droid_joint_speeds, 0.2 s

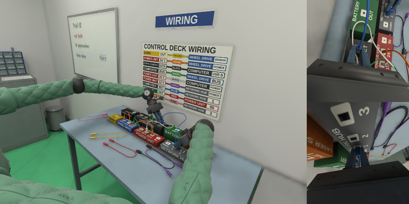R joints 80 48 -79 79 121 -77 -73, 891 -264 63, -10 65 -76, -99 -16 -1, 14. L joints 91 25 -94 73 117 -55 -43, 967 -39 92, 9 -63 -77, -99 -15 0, 14. Torso joints 533. Base. Camera 299 -764 587, 60 73 -34, 78 -62 4

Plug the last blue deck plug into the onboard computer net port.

[0.02, 0.00, 0.02, 0.01, 0.00, -0.03, 0.03, 1.00, 0.03, 0.00, 0.02, 0.01, 0.00, -0.03, 0.02, 1.00, -0.001, 0.000, 0.000, 0.00]
